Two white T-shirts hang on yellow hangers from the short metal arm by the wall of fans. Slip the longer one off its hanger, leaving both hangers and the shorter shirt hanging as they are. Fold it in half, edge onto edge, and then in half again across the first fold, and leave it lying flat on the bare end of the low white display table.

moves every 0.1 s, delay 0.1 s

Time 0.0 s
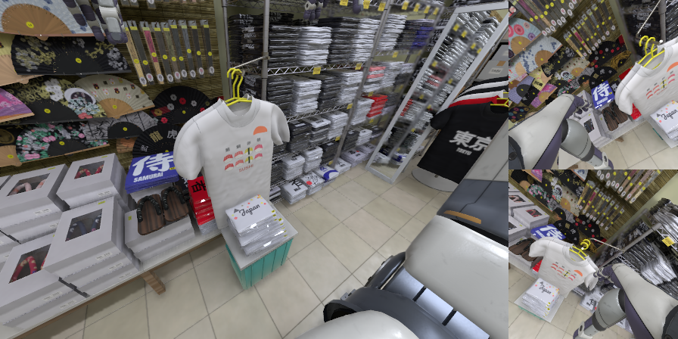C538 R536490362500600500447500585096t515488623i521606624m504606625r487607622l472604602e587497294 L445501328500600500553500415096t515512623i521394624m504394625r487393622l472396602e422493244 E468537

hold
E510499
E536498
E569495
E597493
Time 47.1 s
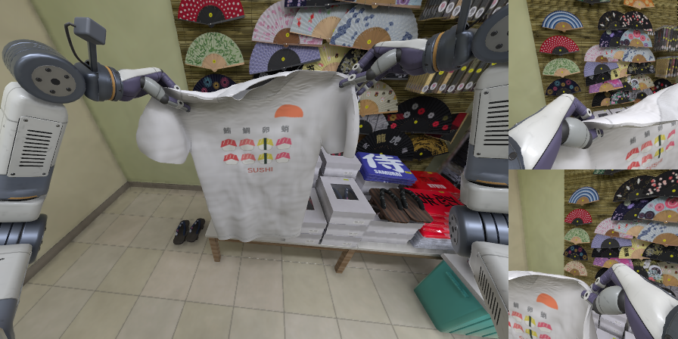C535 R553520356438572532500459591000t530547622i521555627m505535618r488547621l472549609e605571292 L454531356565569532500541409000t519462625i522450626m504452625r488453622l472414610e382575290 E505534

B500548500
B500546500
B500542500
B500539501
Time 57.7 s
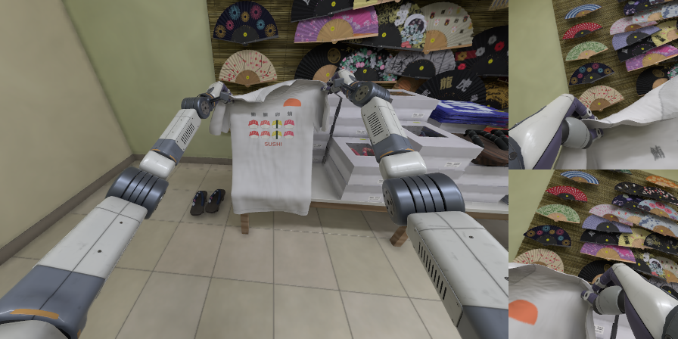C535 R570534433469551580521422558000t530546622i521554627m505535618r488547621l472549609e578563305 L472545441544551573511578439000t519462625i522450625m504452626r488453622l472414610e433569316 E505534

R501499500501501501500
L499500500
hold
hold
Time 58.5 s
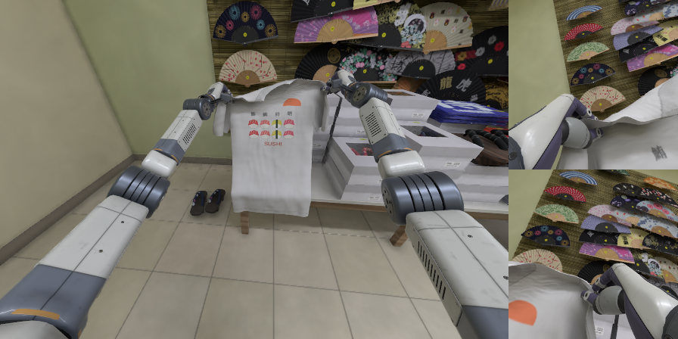C535 R570534433470550581522421557000t530546622i521554627m505535618r488547621l472549609e577562306 L471546442544550575512579440000t519462625i522450625m504452626r488453622l472414610e434568317 E505534

R500522500500500500500e500521500 L501523500e499521500
R500521500e501520500 L500522500e499521500
R500520500e500519500 L500520500e500520500
R501519500e500518500 L499518500e500519501
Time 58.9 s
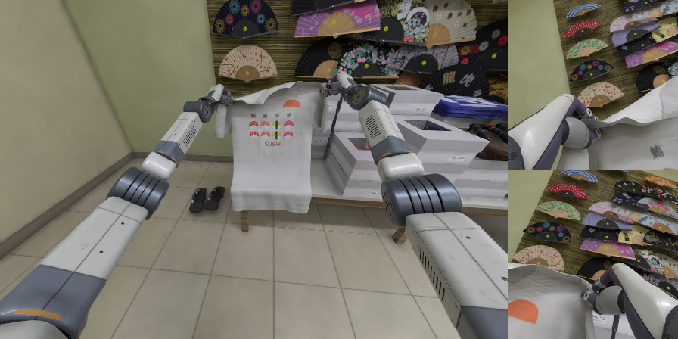C535 R570536433470550581522421557000t530546622i521554627m505535618r488547621l472549609e577563306 L471547442544550575512579440000t519462625i522450625m504452626r488453622l472414610e433569316 E505534

R500519500e499520500 L500519500e500519501
R501521500e500522500 L499522500e500522500
R500520500e500520500 L500520500e500520501
R500520500e500521500 L500520500e501521500
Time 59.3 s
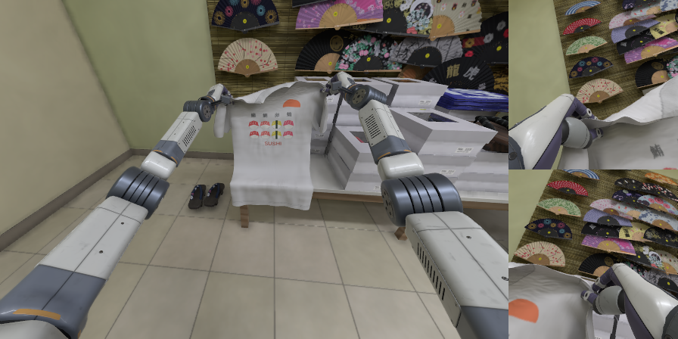C535 R570536433470551581522421558000t530546622i521554627m505535618r488547621l472549609e577563306 L471547442544550575512579440000t519462625i522450625m504452626r488453622l472414610e433569316 E505534

R501521500e500521500 L500521500e500521501
R500521500e500522500 L499522500e500522501
R500520500e500521500 L499520500e500521501
R500516499e499518500 L499516500e502519501
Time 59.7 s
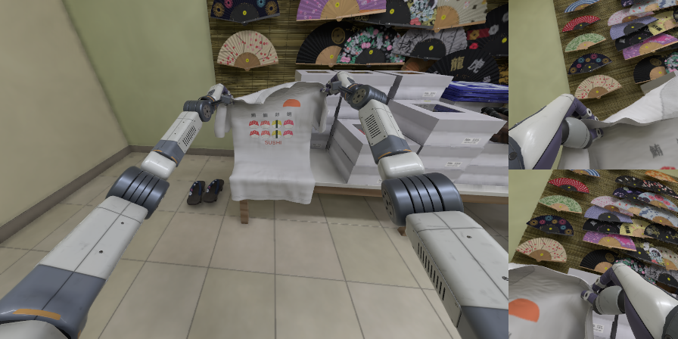C535 R570536433470551581522421558000t530546622i521554627m505535618r488547621l472549609e577562306 L471547442544550575512579440000t519462625i522450625m504452626r488453622l472414610e433568316 E505534

R501511500e499512500 L500511500e502513501
hold
hold
hold
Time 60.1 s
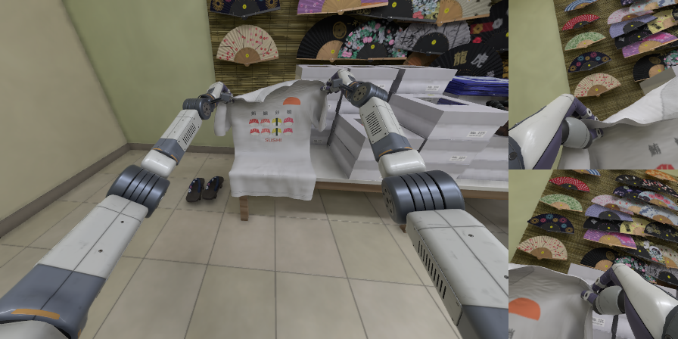C535 R570534433470550581522421557000t530546622i521554627m505535618r488547621l472549609e577562306 L471545442544550575512579440000t519462625i522450625m504452626r488453622l472414610e434568316 E505534

hold
hold
hold
hold
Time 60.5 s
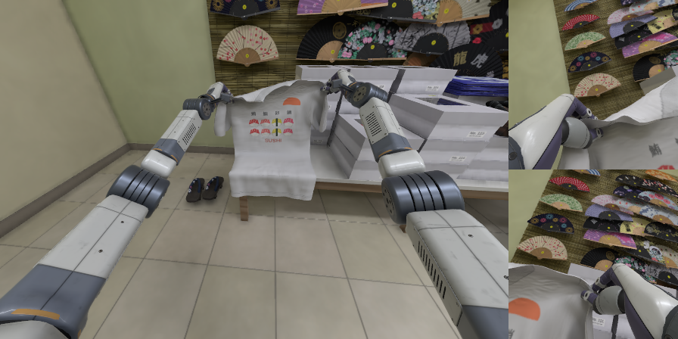C535 R570534434470550581522421557000t530546622i521554627m505535618r488547621l472549609e577562306 L471545442544550575512579440000t519462625i522450625m504452626r488453622l472414610e434568316 E505534

hold
hold
hold
hold
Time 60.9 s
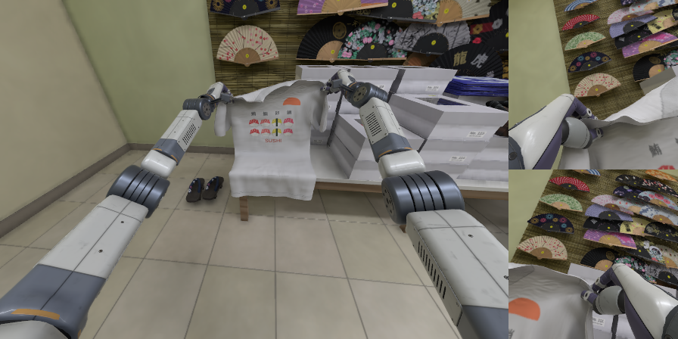C535 R570534434470550581522421558000t530546622i521554627m505535618r488547621l472549609e577562306 L471546442544550575512579440000t519462625i522450625m504452626r488453622l472414610e434568316 E505534

hold
hold
R500505499499500499500 L500505500499501500500
R500511498499501498500 L500512500
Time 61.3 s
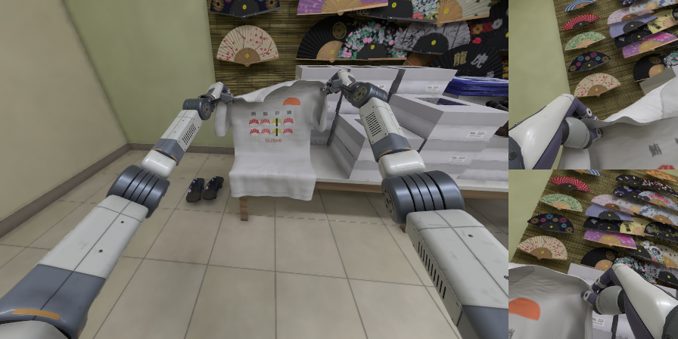C535 R570534433470551581522421558000t530546622i521554627m505535618r488547621l472549609e577562306 L471546442544550574512579440000t519462625i522450625m504452626r488453622l472414610e434569316 E505534

R500521498497502497500 L499521500498502500500
R499528497496502497500 L499528499497504500500
R499532492495501497500 L498532496497506500500
R499534486495499497500 L497533491496507500500
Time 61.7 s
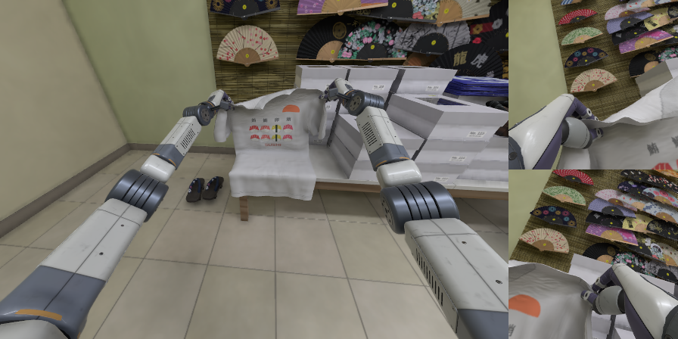C535 R570544432473555579520423561000t530546622i521554627m505535618r488547621l472549609e579568305 L471555441547553571509577436000t519462625i522450625m504452626r488453622l472414610e432571316 E505534

R499533477495495498500 L497532484495509499500
R498532469494492500500 L496529476495511499500
R499531462494489501500 L496528471495512499500
R499531458495487502500 L496527467495513499500
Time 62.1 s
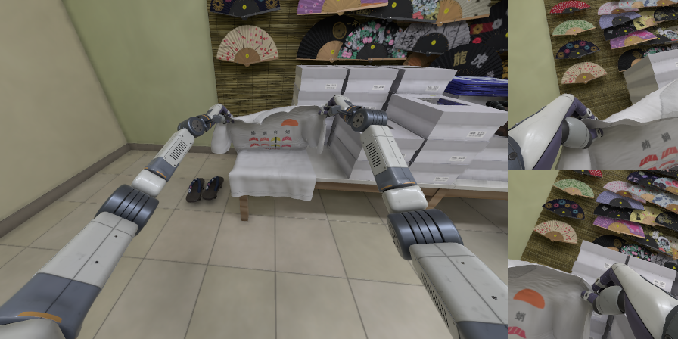C535 R569557422469562572514428568000t530546622i521554627m505535618r488547621l472549609e586583300 L471567434556556561502572431000t519462625i522450625m504452626r488453622l472414610e425580313 E505534

R499531457496487502500 L497526466495513498500
R499532457497488502500 L496526465496513498500
R499534457497488502500 L497527465497512498500
R499535458498488502500 L497527466498511498500
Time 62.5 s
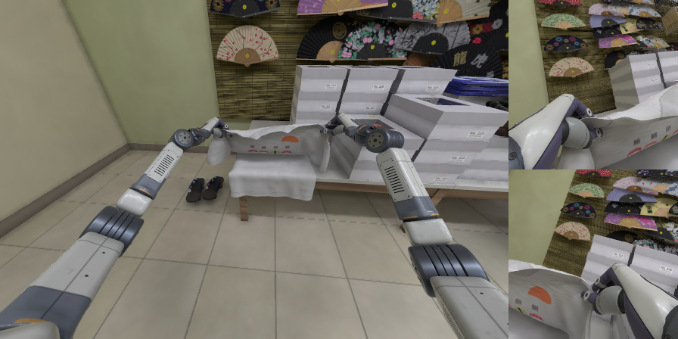C535 R569570405457564563504431573000t530547622i521555627m505535618r488547621l472549609e597597289 L470578420566558547491568427000t518462625i522450626m504452626r488453622l472414610e414591307 E505534

R499535459499489502500 L498528466499511498500
R498537460500490502500 L498529466499511498500
R499538461501491502500 L498529466500510498500e486525478
R499539463501492502500 L499529467501509497500
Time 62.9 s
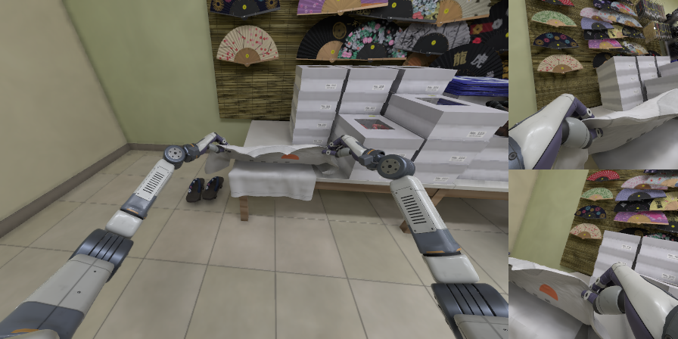C535 R568587386447564556495432573000t530547622i521555627m505535618r488547621l472549609e606611270 L469591404575557535482568429000t518462625i522450626m504452626r488453622l472414610e407605296 E505534

R499538466501493502500 L499528470501507497500
R498536470502494502500 L500528473501506498500
R498531478502495502500 L500524480501504499500
R499526485 L500521485501503499500
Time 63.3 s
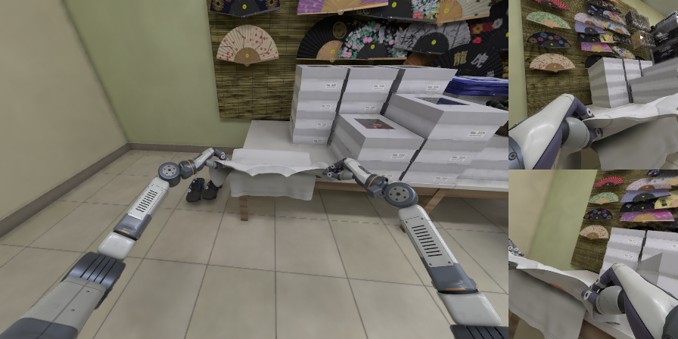C535 R567599375441561553491430571000t530547622i521555627m505535618r488547621l472549609e608617260 L469600394578554530479569431000t518462625i522450626m504452626r488453622l472414610e405612289 E505534

R500518492 L500516491501502499500
R499513495501499500500 L500511495
hold
R500503499
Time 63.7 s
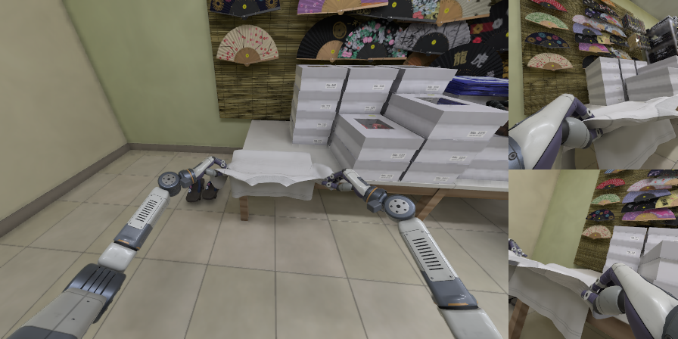C535 R567606371440560552490429570000t530547622i521555627m505535618r488547621l472549609e607622254 L469606391580553529478570432000t518462625i522450626m504452626r488453622l472414610e406617285 E505534

hold
L500500500
hold
hold
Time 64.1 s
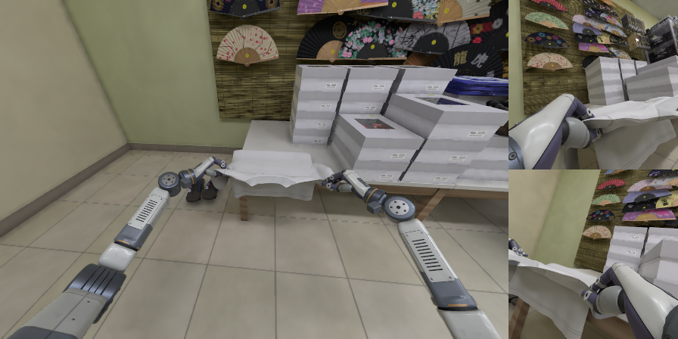C535 R567607371440560552490429570000t530547622i521555627m505535618r488547621l472549609e606622254 L469606391580553529478570432000t518462625i522450626m504452626r488453622l472414610e406617285 E505534

hold
hold
hold
hold
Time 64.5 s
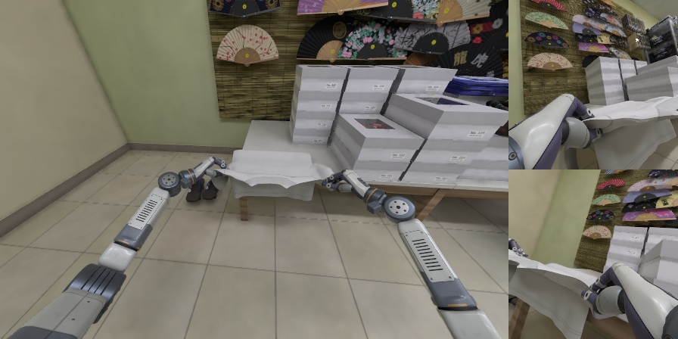C535 R567607371440560552490429570000t530547622i521555627m505535618r488547621l472549609e606622254 L469606391580553529478570432000t518462625i522450626m504452626r488453622l472414610e406617285 E505534

hold
hold
hold
hold
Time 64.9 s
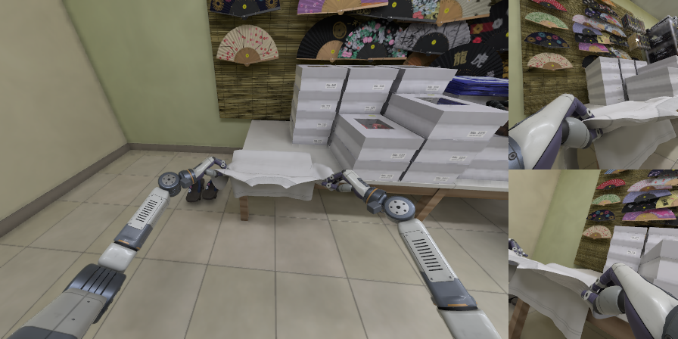C535 R567607371440560552490429570000t530547622i521555627m505535618r488547621l472549609e606622254 L469606391580553529478570432000t518462625i522450626m504452626r488453622l472414610e406617285 E505534

Rt493532480i497471486m500503502r500503501l500503500 L500501500t503459475i496524487m501510493r499497500l500499500
Rt489510494i500491496m499518506r499513502l498511501 Lt500480490i499506496m500496498r499490501l500503500
Rt486482502i500511499m499529507r499522501l499522501 Lt498509499i499484500m501484500r499479501l501512500
Rt485473503i500519499m499530505r500523500l500523500 Lt497519500i499479500m501479501r499478500l501511499
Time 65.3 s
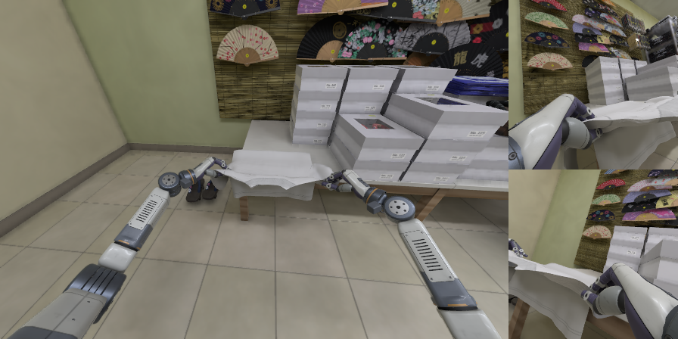C535 R567607371440560552490429570000t530546622i521556627m505546622r487555623l471556610e606622254 L469607391580553529478570432000t518461624i522447626m503448625r487447622l472416610e406617285 E505534

Rt484470502i500520498m500518501r501515499 Lt497524501i499478499m501482500r500487499l500504499
Rt495484500i500512499m500512500r501508499l502508499 Lt499515501i500488500m500487500l500499499
Rt499495500i500503500 Lt500505500i500496500m500494500r501495499
Rt501501500 Lt500499500
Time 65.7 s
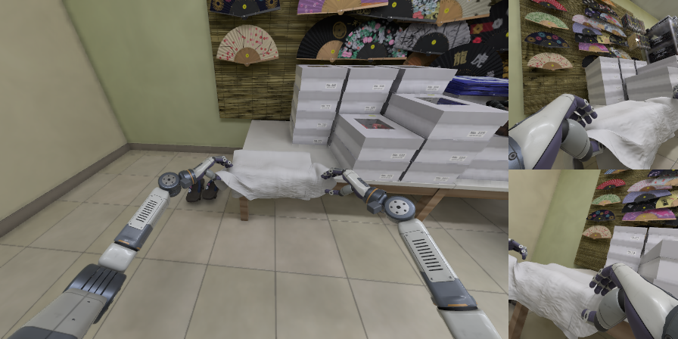C535 R567606371440560552490429570041t514518624i521576625m504572625r488574622l472576609e606622254 L469607391580553529478570432041t515482624i521425625m504427625r487430622l472423609e406617285 E505534

Li500501500
Ri500499500 Lt500499500
hold
hold
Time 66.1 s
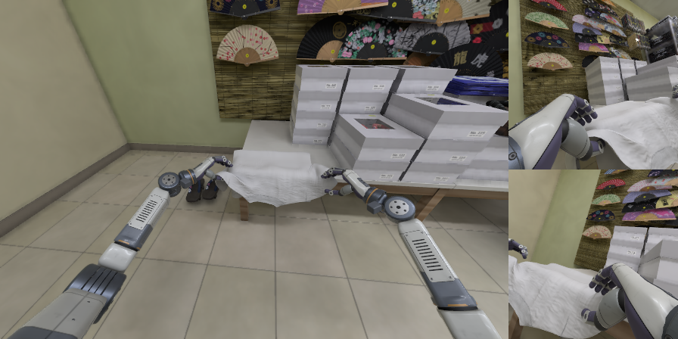C535 R567606371440560552490429570040t515519624i521575626m504574625r488575622l473577609e606622254 L469607391580553529478570432040t515481624i521425626m504426625r487426621l472423609e406617285 E505534

hold
hold
R501499498 L496499498
R503498496 L491498494
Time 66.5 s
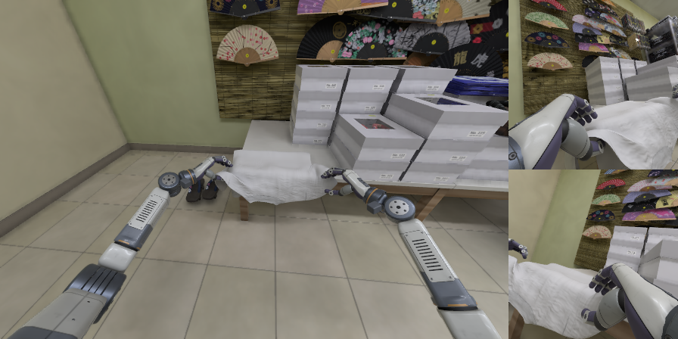C535 R567606371440560552490429570040t515519624i521574626m504574625r488575622l473577609e606622254 L469606391580553529478570432040t515481624i521426626m504426625r487425621l472423609e406617285 E505534

R506496491 L482496488
R510494485 L473494481
R511491483499501499500e516492484 L468492478500499501500e470495478
R511488486498502498500e519488487 L471490479500498503500
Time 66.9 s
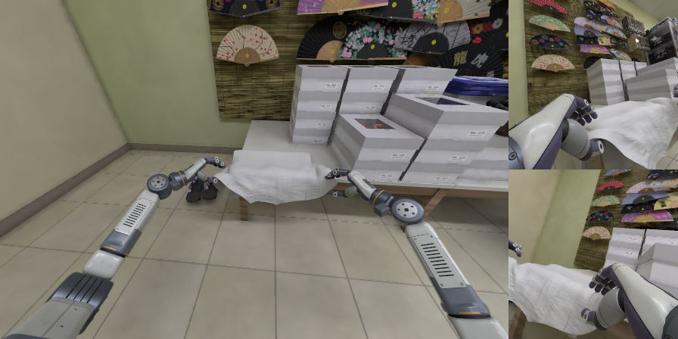C535 R570605367440560552490429570040t515519624i521574626m504574625r488575622l473577609e609622250 L461605385579553530478570432040t515481624i521426626m504426625r487425621l472423609e400617280 E505534

R506486495497503495500 L484487486499497507500
R501484505496504492500 L499484496498494511500
R496481514495505490500 L513480503498492514500
R494481520494506488500 L521480507498491516500
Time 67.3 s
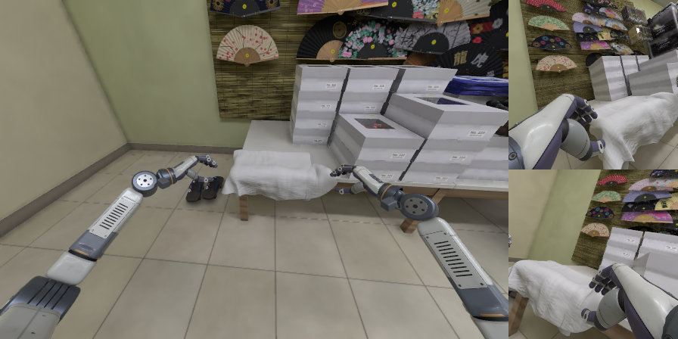C535 R572599366448567552487433573040t515519624i521574626m504574625r488575622l473577609e616616249 L456599381571562533475566430040t515481624i521426626m504426625r487425621l472423609e388611275 E505534

R493481523494507488500 L524481509498490516500
R493482522495507489500 L524481510499490515500
R494485519496506490500 L520484509499492512500
R495489514497505492500 L515488507499494509500
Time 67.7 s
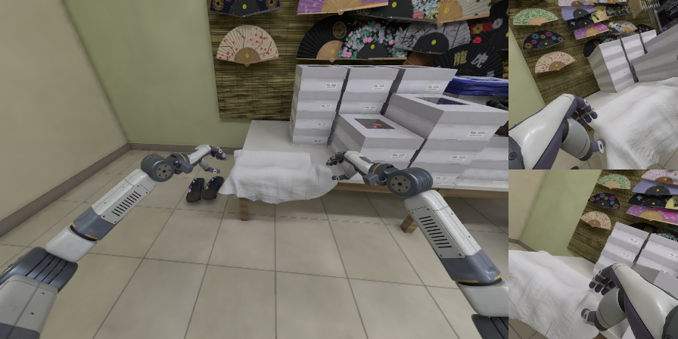C535 R570592375464578551485442580040t515519624i521574626m504574625r488575622l473577609e615609262 L465592385551576540470559425040t515481624i521426626m504426625r487425621l472423609e386599284 E505534

R497493508498503495500 L509493505499496506500
R499497503
L500499501500499501500
hold
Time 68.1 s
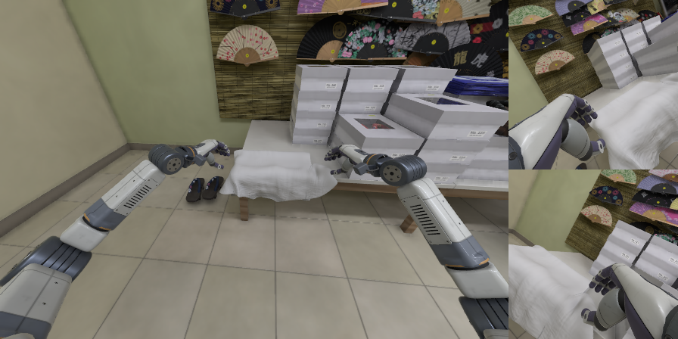C535 R569590378471582550484445582040t515519624i521574626m504574625r488575622l473577609e613606268 L468590386544580541470556423040t515481624i521426626m504426625r487425621l472423609e391597289 E505534

hold
hold
hold
L500500499
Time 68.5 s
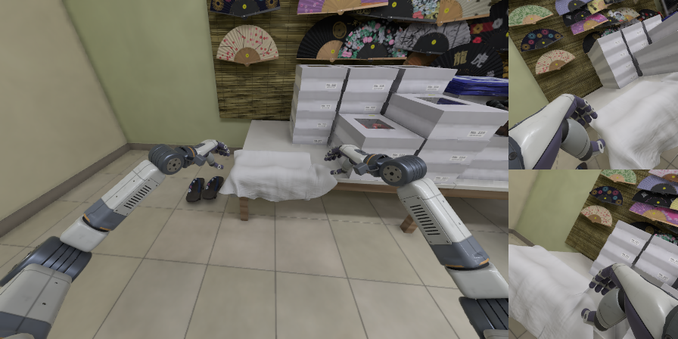C535 R569590378470582550484444582040t515519624i521574626m504574625r488575622l473577609e613606268 L467590386543580541470556422040t515481624i521426626m504426625r487425621l472423609e391597289 E505534

L498499498
hold
hold
hold
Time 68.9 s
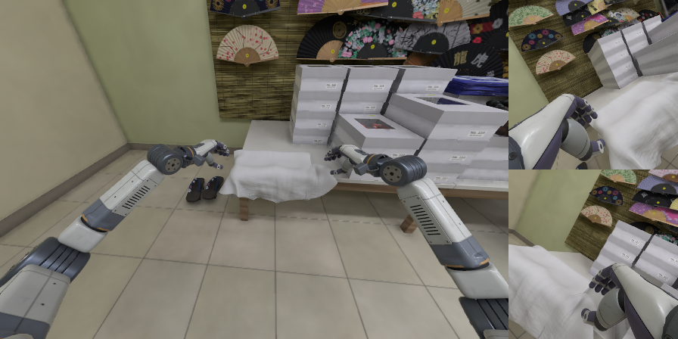C535 R569590378470582550484444582040t515519624i521574626m504574625r488575622l473577609e613606268 L467590386543580541470556423040t515481624i521426626m504426625r487425621l472423609e390597289 E505534

R494500507 L503501502500499501500
R486501514501500499500 L508501505500499502500
R476502524502499498500 L516502509500499503500
R470502531503499498500 L521502512500498504500
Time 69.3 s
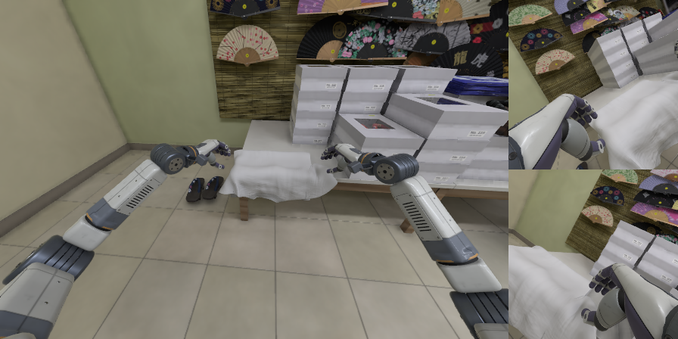C535 R564590383471581550483444581040t515519624i521574626m504574625r488575622l473577609e609606273 L470590388541581541470555422040t515481624i521426626m504426625r487425621l472423609e393597291 E505534

R466502537503499497500 L524503514500497505500
R464502538503500497500 L525503514500497506500
R463501539503500497500 L525503514500497506500
R463502539503499497500 L526503514500497506500
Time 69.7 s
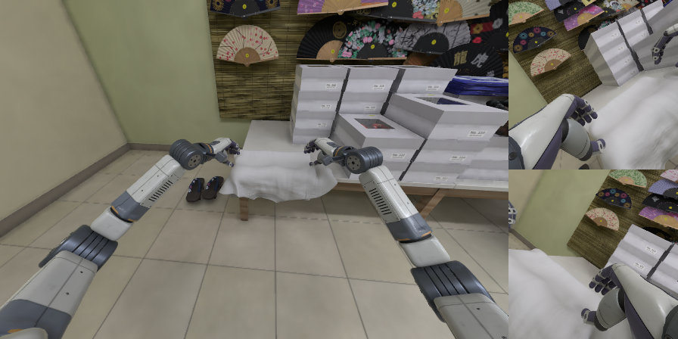C535 R552591396473581553480442579040t515519624i521574626m504574625r488575622l473577609e599605282 L478591393534584542469553421040t515481624i521426626m504426625r487425621l472423609e401597297 E505534

R463502540504499497500 L526503514500497505500
R463502539504500497500 L526503514500497506500
R463502539504500497500 L525503514500498506500
R464503538503499497500 L525504514500498505500
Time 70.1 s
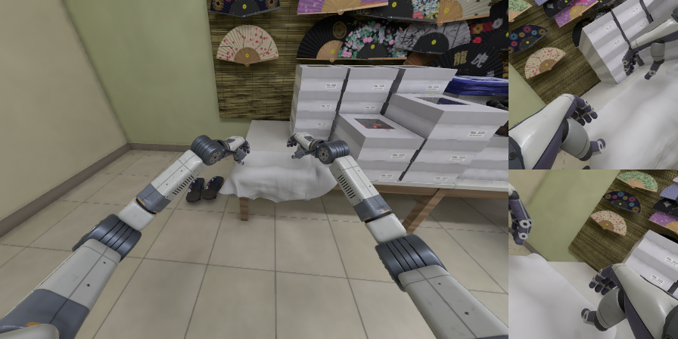C535 R536592412476579556477439576040t515519624i521574626m504574625r488575622l473577609e584600294 L488593399526587543468550419040t515481624i521426626m504426625r487425621l472423609e412596304 E505534

R467507536503499497500 L523508513500497505500
R471511531503500498500 L520512512500497504500
R480519521 L514518508500498503500
R489524512502500499500 L508523505
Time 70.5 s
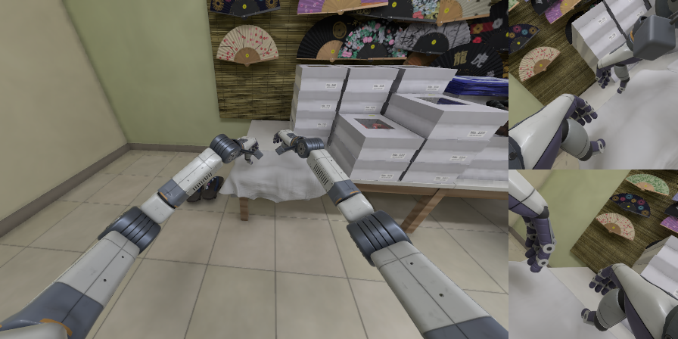C535 R524595425478578558474438574040t515519624i521574626m504574625r488575622l473577609e567590303 L497596404519588543468547418040t515481624i521426626m504426625r487425621l472423609e423594308 E505534

R497524506 L503524502
R499519502 L501520500
R500513500 L500513499
R500509500 L500508500
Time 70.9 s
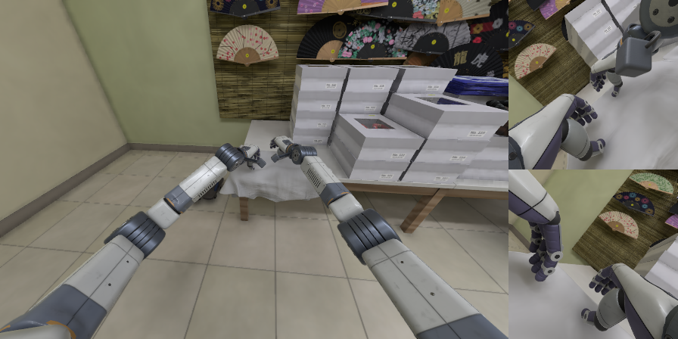C535 R522603427478578559473437573040t515519624i521574626m504574625r488575622l473577609e562590304 L498605405518588544467547418040t515480624i521426626m504426625r487425621l472423609e426598307 E505534

L500506500
hold
Rt501498501 Lt501503501
Lt501504501
